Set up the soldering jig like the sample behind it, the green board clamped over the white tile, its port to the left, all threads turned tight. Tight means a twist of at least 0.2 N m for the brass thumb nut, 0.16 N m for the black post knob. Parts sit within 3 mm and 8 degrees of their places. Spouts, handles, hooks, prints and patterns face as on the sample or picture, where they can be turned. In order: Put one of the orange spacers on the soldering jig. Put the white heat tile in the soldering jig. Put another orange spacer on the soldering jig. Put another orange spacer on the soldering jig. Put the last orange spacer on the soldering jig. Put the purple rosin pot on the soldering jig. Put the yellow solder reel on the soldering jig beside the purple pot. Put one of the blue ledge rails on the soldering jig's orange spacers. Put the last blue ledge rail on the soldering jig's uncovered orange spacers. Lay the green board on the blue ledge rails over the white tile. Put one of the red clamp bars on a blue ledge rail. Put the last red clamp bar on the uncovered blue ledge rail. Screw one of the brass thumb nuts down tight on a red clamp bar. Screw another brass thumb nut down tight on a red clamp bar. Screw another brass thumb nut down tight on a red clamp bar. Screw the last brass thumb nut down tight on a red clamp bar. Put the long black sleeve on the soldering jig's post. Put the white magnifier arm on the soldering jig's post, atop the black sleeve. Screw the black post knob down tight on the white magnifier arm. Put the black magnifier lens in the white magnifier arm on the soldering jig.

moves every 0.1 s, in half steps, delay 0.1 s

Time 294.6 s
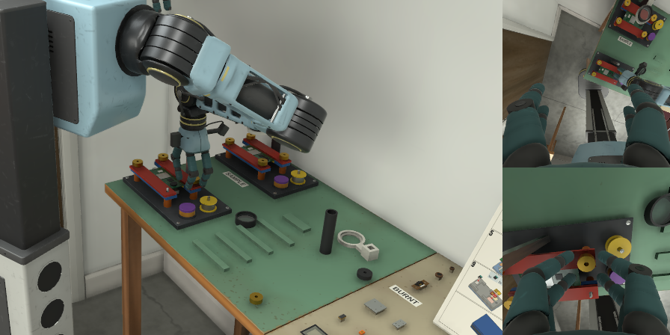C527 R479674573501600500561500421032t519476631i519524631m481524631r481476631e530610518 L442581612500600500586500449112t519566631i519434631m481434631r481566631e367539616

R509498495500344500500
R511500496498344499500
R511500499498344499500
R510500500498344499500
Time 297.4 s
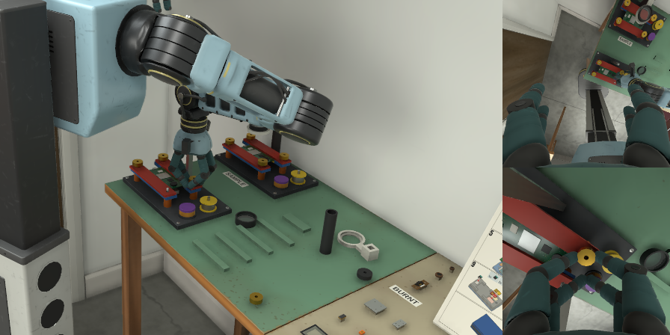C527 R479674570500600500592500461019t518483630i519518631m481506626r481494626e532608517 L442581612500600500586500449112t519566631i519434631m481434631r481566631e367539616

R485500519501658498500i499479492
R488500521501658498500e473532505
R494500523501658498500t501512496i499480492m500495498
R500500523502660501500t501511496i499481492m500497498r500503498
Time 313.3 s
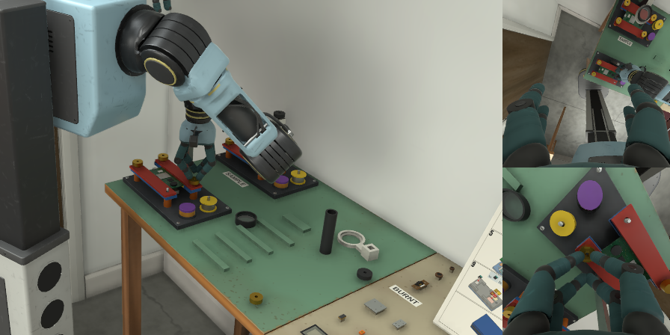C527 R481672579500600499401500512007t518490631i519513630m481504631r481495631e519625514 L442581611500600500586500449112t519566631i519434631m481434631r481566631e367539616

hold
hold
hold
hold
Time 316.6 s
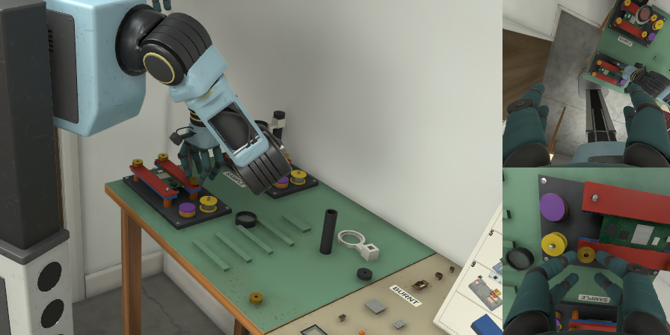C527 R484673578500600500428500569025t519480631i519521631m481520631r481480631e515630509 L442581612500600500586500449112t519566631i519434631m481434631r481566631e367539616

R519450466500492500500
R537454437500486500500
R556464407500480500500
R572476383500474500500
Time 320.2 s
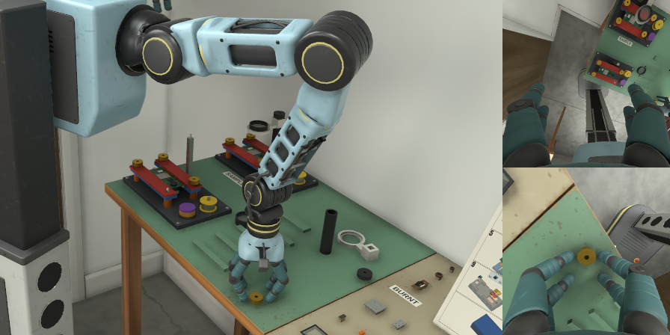C527 R518686489500600500400500497033t519475631i519524631m481525631r481475631e534561465 L443581612500600500586500449112t519566631i519434631m481434631r481566631e367539616

Rt500505500i500494500m500495500r500505500
hold
Rt500505500i500494500
Rt500505500i500494499m500495500r500505500
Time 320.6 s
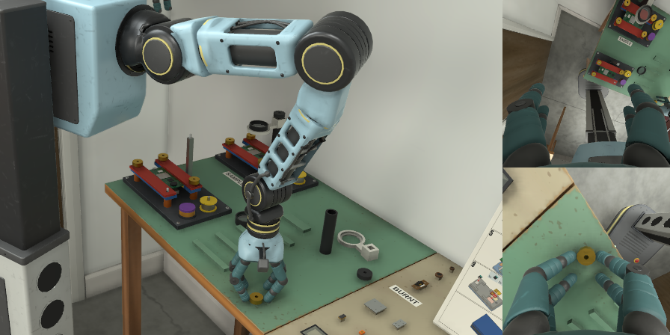C527 R518687489500600500400500497025t519479631i519520632m481521631r481479631e534561465 L443581612500600500586500449112t519566631i519434631m481434631r481566631e367539616

Rt499500500i500499499m500495500r500505500
hold
Rm500495500r500505500
Rm500495500r500505500
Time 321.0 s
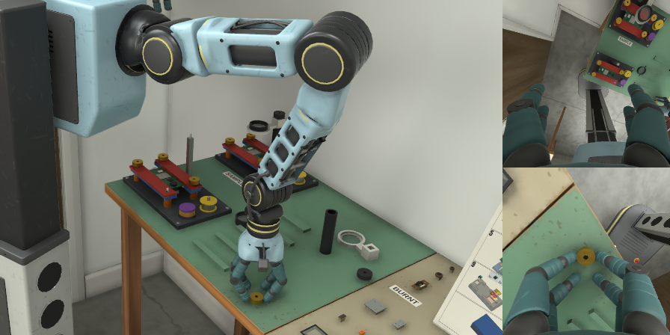C527 R518686489500600500400500497025t518479631i519520631m481516631r481484631e534561465 L443581612500600500586500449112t519566631i519434631m481434631r481566631e367539616

Rt501501500
Rm500495500r500505500
Rm500495500r500505500
hold
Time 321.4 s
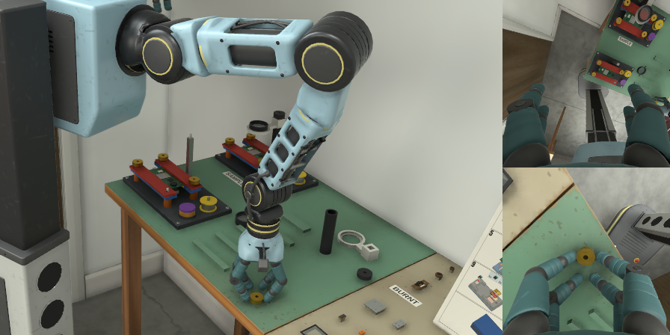C527 R518687489500600500400500497025t519479631i519520631m481511631r481489631e534561465 L443581612500600500586500449112t519566631i519434631m481434631r481566631e367539616

Ri500500501m500495500r500505500
Ri500500501m500495500r500505500
Rt500505498i500494498m500495498r500505498
Rt500512496i500482493m500486492r500514492
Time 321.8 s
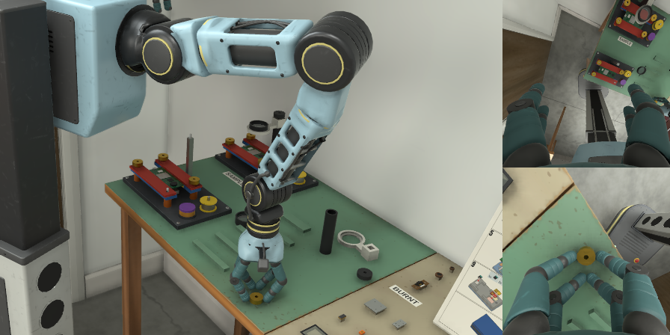C527 R518686489500600500400500497025t519480631i519520632m481507631r481493631e534561465 L443581612500600500586500449112t519566631i519434631m481434631r481566631e367539616

Rt500518493i500473487m500477485r500523485
Rt500519492i500472486m500475483r500525483
Ri500472486
Rr500524485
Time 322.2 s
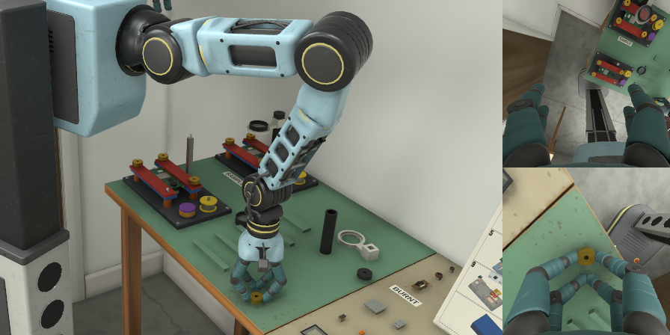C527 R518687489500600500400500497019t519483630i519518631m481505630r481495630e534561465 L443581612500600500586500449112t519566631i519434631m481434631r481566631e367539616

Rm500476485
hold
hold
hold
hold
R496498499
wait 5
Re491504483
Re485508473
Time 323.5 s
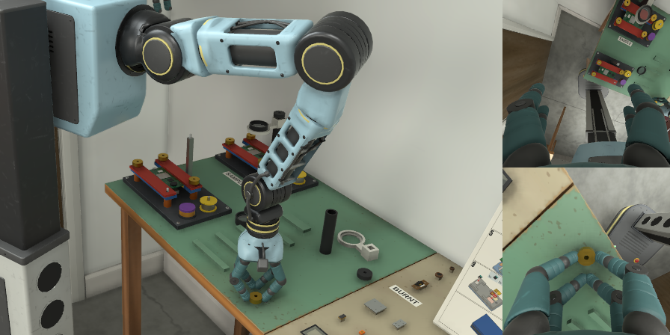C527 R517686489500600500400500497019t519483630i519518631m481505630r481495630e534561465 L443581612500600500586500449112t519566631i519434631m481434631r481566631e367539616

Re480510464
Re480508464
Re479512465
Re477512464
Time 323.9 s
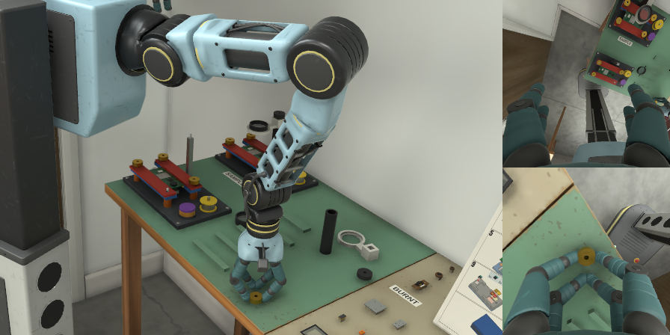C527 R517686489500600500400500497019t519483630i519518631m481505630r481495630e531562460 L443581611500600500586500449112t519566631i519434631m481434631r481566631e367539616

R498492499
R499478502500498500500
R501464508500488500500
R509454527500470500500
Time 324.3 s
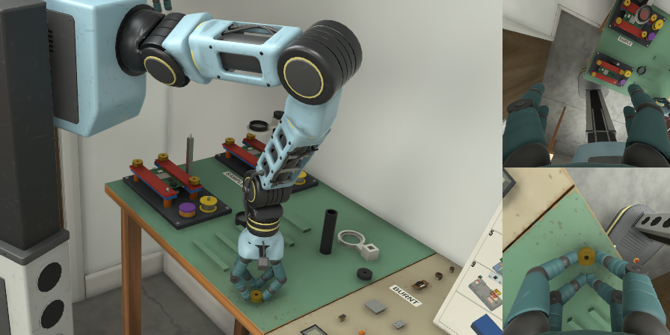C527 R517685489500600500400500497019t519483630i519518631m481505630r481495630e528562456 L443581611500600500586500449112t519566631i519434631m481434631r481566631e367539616

R516454548500448500500
R521456567500430500500
R521462580500418500500
R517466585500410500500
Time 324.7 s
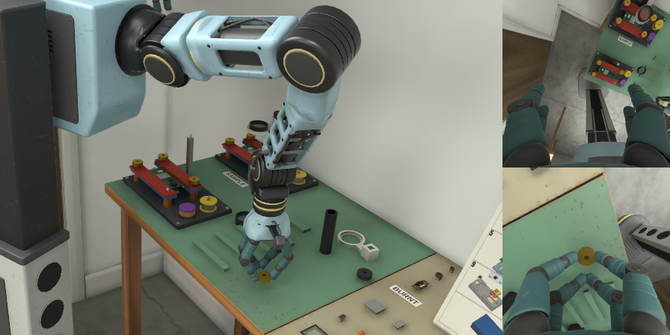C527 R520678497500600500405500470019t519483630i519518631m481505630r481495630e527558456 L442581612500600500586500449112t519566631i519434631m481434631r481566631e367539616

R513470584500406500500
R505474581501406498500
R500476577501406498500
R497476574501406498500
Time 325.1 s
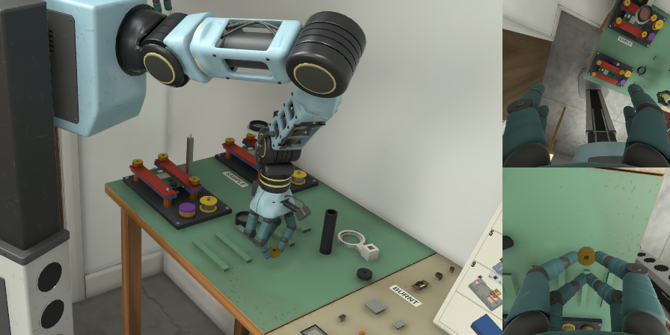C527 R522673510500600499431499427019t519483630i519518631m481505630r481495630e530561459 L443581612500600500586500449112t519566631i519434631m481434631r481566631e367539616

R494478572501406498500
R491478569500406500500
R487480568500406500500
R484480566500406500500
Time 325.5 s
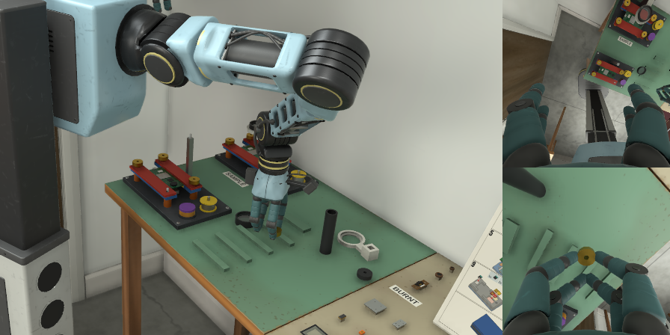C527 R522670522500600499476500403019t519483630i519518631m481505630r481495630e533567462 L443581612500600500586500449112t519566631i519434631m481434631r481566631e367539616

R478480564502406501500
R474480561502406501500
R473482560501406498500
R470482558501406498500
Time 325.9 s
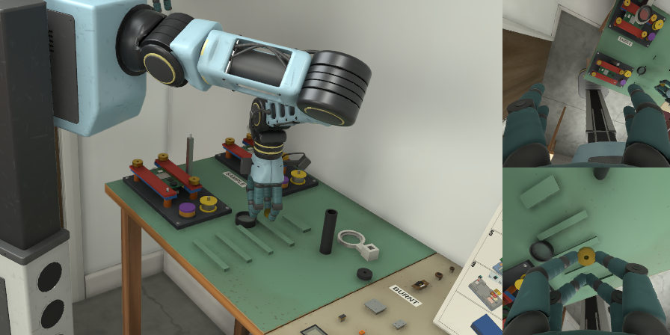C527 R519667532500600500527500404019t519483630i519518631m481505630r481495630e536575466 L443581612500600500586500449112t519566631i519434631m481434631r481566631e367539616

R467484558501406498500
R464484556500406500500
R461484553500406500500
R458484551500406500500
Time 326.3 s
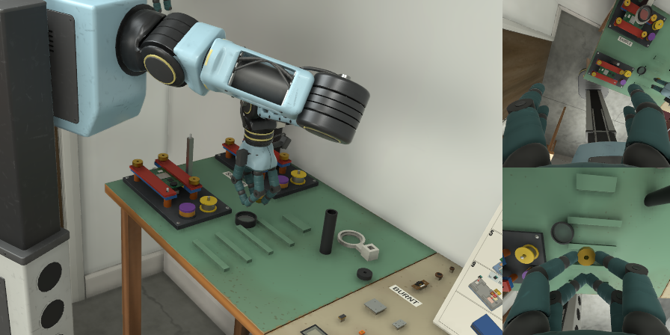C527 R514665541500600500571500430019t519483630i519518631m481505630r481495630e538585472 L443581612500600500586500449112t519566631i519434631m481434631r481566631e367539616

R454484548502406501500e505548552
R450486547502406501500
R447488545500406500500
R442488544501406498500
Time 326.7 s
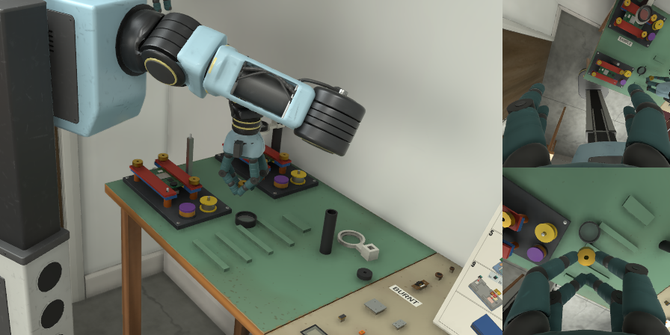C527 R507663549500600500597500474019t519483630i519518631m481505630r481495630e538593479 L442581612500600500586500449112t519566631i519434631m481434631r481566631e367539616

R439490541500406500500
R436490539500406500500
R432492535502406501500e493530573
R428494533502406501500
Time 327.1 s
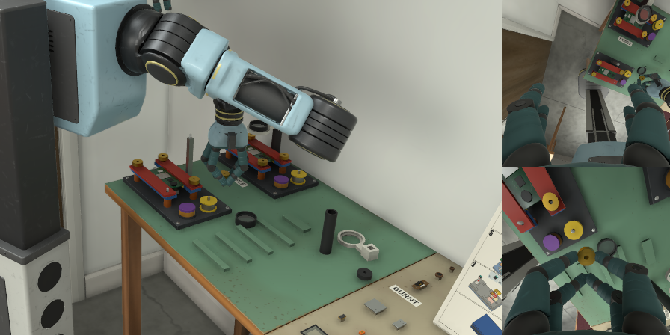C527 R497661556500600500597500526019t519483630i519518631m481505630r481495630e538601490 L442581612500600500586500449112t519566631i519434631m481434631r481566631e367539616

R422498530502406501500
R418500527500406500500
R413506523500410500500
R412512517500416500500
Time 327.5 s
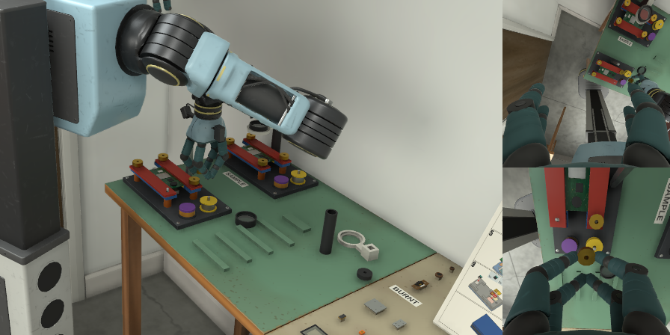C527 R485661560500600500571500570019t519483630i519518631m481505630r481495630e536606501 L442581612500600500586500449112t519566631i519434631m481434631r481566631e367539616

R417520511500424500500
R432528505502436501500
R450534502502452501500
R470538499502470501500
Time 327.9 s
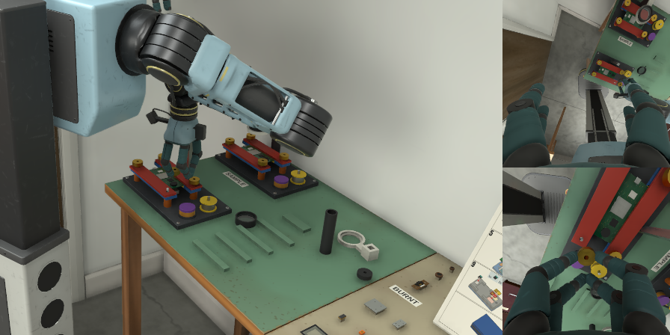C527 R473664563500600500537500593019t519483630i519518631m481505630r481495630e532610513 L442581612500600500586500449112t519566631i519434631m481434631r481566631e367539616

R486532499
R494522498
hold
hold
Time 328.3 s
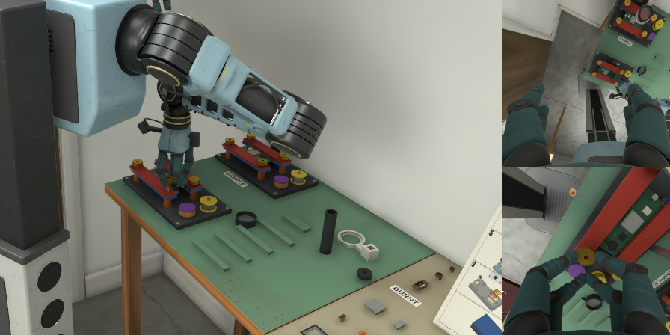C527 R470669563500600500528500596019t519483630i519518631m481505630r481495630e530612514 L442581612500600500586500449112t519566631i519434631m481434631r481566631e367539616

hold
R500498497
hold
R500500497
R501504496
R501510496
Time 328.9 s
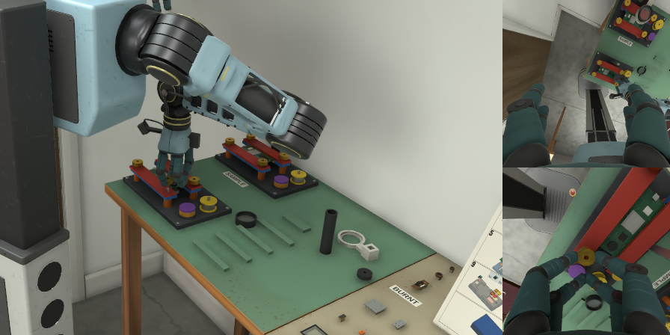C527 R470670563500600500528500596019t519483630i519518631m481505630r481495630e530613514 L442581612500600500586500449112t519566631i519434631m481434631r481566631e367539616

R501514496
R500516497
R498516499
R498514499
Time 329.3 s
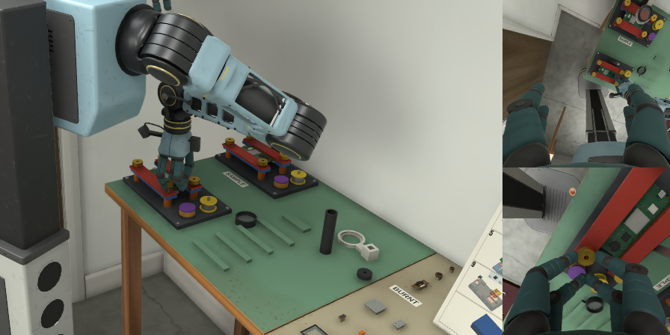C527 R471672562500600500529500596019t519483630i519518631m481505630r481495630e530613513 L442581612500600500586500449112t519566631i519434631m481434631r481566631e367539616

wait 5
R500500497
hold
R501500496
hold
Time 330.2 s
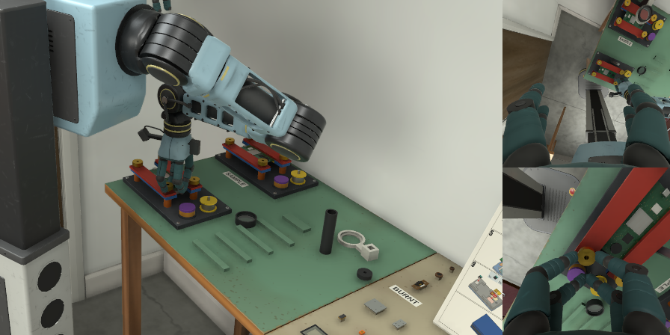C527 R471673562500600500529500596019t519483630i519518631m481505630r481495630e529613513 L442581612500600500586500449112t519566631i519434631m481434631r481566631e367539616

hold
R498500493498528499500
R496500489498560499500t500518493i500469485m500474483r500526483
R491500483500598500500i500469484m500474482r500526482
R486500482500626500500t500519492
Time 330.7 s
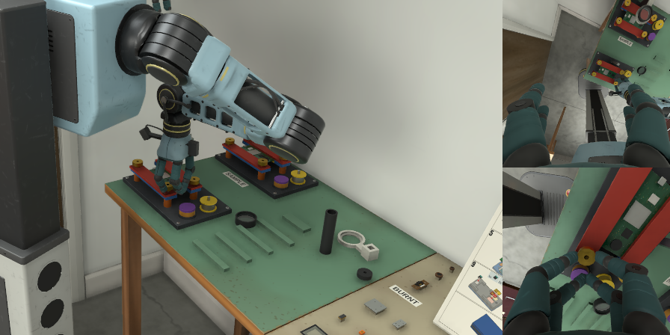C527 R470673561500600500545500589019t519483630i519518631m481505630r481495630e529614513 L442581612500600500586500449112t519566631i519434631m481434631r481566631e367539616

R481500482500644500500e470544471
R477500487500652500500e463550473
R475500490500656500500e457550477
R474500495500656500500e466538491
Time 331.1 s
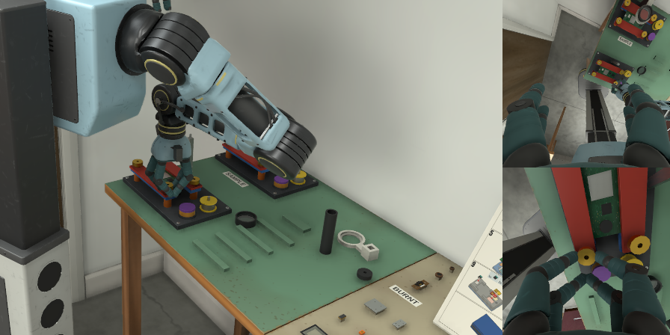C527 R468673559500600500594500533019t519483630i519518631m481505630r481495630e525620509 L442581612500600500586500449112t519566631i519434631m481434631r481566631e367539616

R474500500500656500500e477520510
R477500507500656500500e487508523
R479500511500656500500e490502528
R482500516500656500500e492500529
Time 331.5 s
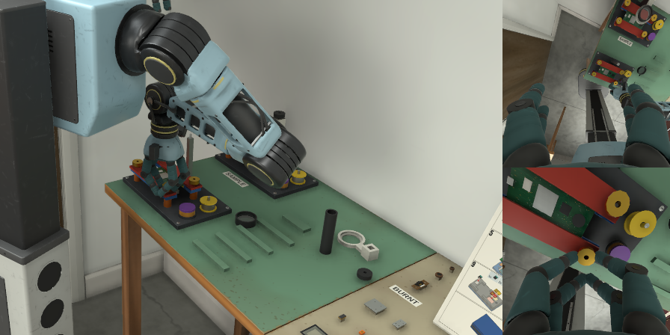C527 R464674560500600500587500451019t519483630i519518631m481505630r481495630e521625509 L442581612500600500586500449112t519566631i519434631m481434631r481566631e367539616

R485500519500656500500e492498529
R490500523500658500500e493496528
R497500523501658498500e494500521
R501500524501658498500e495500516
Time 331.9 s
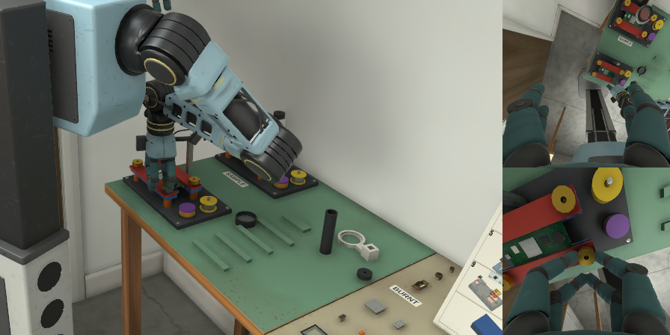C527 R462674563500600499520499402019t519483630i519518631m481505630r481495630e519625513 L442581612500600500586500449112t519566631i519434631m481434631r481566631e367539616

R507500523503656500500e494502508
R511500521502656501500e495504503
R516500518502656501500e500500500
R520500513502656501500e501502496
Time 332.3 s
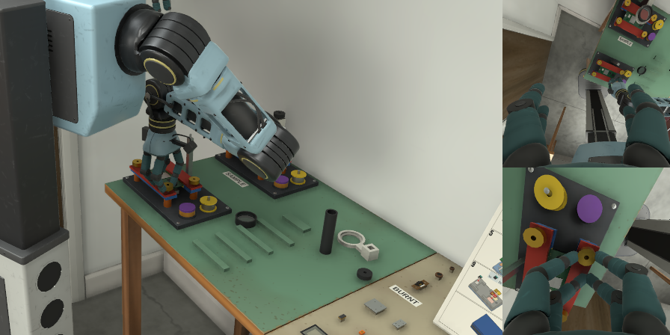C527 R463674567500600500439500421019t519483630i519518631m481505630r481495630e518625515 L442581612500600500586500449112t519566631i519434631m481434631r481566631e367539616

R524500509500656500500e505500491
R525500504500654500500e498508480
R523500500500638500500
R521500496500614500500
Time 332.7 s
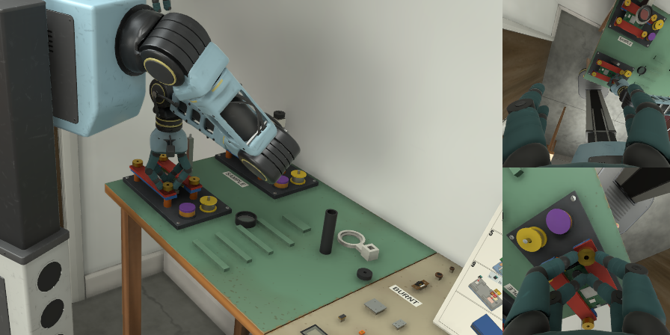C527 R466674568500600500400500493019t519483630i519518631m481505630r481495630e518625514 L442581612500600500586500449112t519566631i519434631m481434631r481566631e367539616

R514500496501576498500
hold
hold
hold
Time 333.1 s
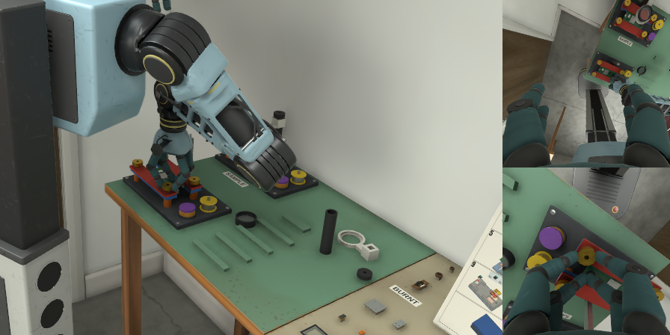C527 R468674568500600500406500534019t519483630i519518631m481505630r481495630e517628510 L442581612500600500586500449112t519566631i519434631m481434631r481566631e367539616

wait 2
Rt500514495i500476489m500479488r500521488
R501500498500498500500t500505498i500491497m500493496r500507496
Rt500499500i500501500m500501500r500499500
R498502499500494500500t500497500i500503500m500503500r500497500
R494500498500470500500t500495500i500504500m500505500r500495500
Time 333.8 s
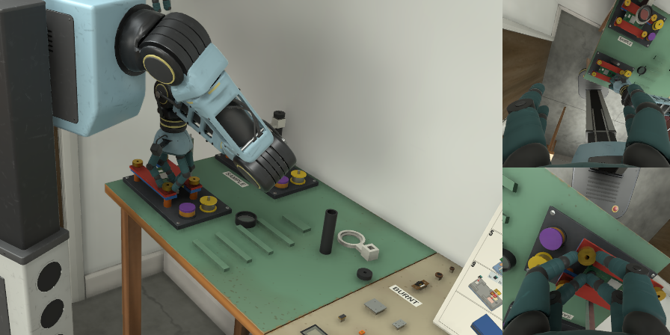C527 R468674568500600500406500535021t519482630i519520631m481506630r481494630e517628510 L442581612500600500586500449112t519566631i519434631m481434631r481566631e367539616

R490500497500440500500t500490501i500508500m500516501r500485501
R485498493500404500500t500493501r500485501
R481498488500376500500t500498501i500503500m500513501r500487501
R484496482500358500500i500498500r500493500
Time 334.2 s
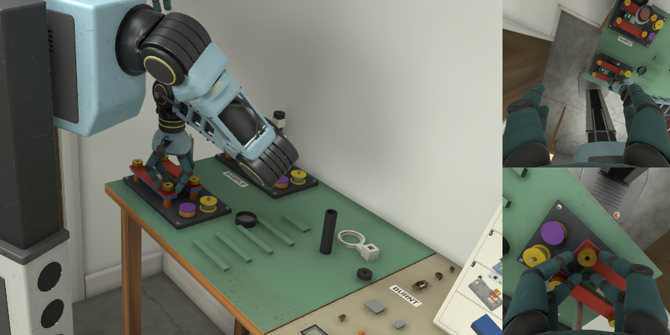C527 R467674568500600500400500510036t519474631i519526631m481517631r481483631e518626512 L442581612500600500586500449112t519566631i519434631m481434631r481566631e367539616

R488496480500352500500
R491496483500348500500
R494498485500348500500
R494500488498348499500
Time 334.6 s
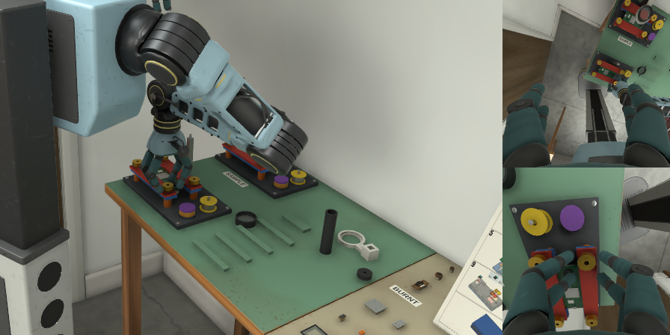C527 R465673566500600500423500436033t519476631i519525631m481524631r481476631e522621515 L442581612500600500586500449112t519566631i519434631m481434631r481566631e367539616

R496500486498348499500
R497498488498346499500
R500498487499346502500
R503498487499346502500
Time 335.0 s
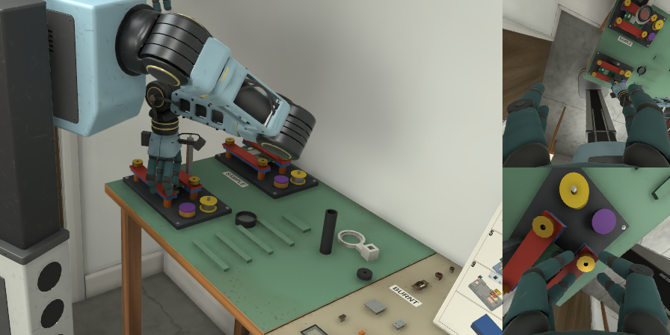C527 R464673564501600500495500400033t519476631i519524631m481524631r481476631e526615520 L442581612500600500586500449112t519566631i519434631m481434631r481566631e367539616

R504500488500348500500
R506500489500348500500
R509500492500348500500
R509498495500348500500e517448524
